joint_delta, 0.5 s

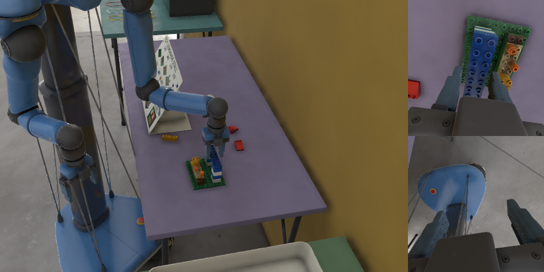R joints 6 -32 143 0 -111 -6, 229 -231 928, 0 0 -100, 0 -100 0, 94. L joints 5 -2 107 0 -105 -43, 421 248 861, 0 0 -100, -61 -79 0, 43. Torso joints 736. Base. Camera 1092 -748 1969, -45 62 -65, 79 62 4

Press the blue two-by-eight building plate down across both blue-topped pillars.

L500500500500501505458 B500500500
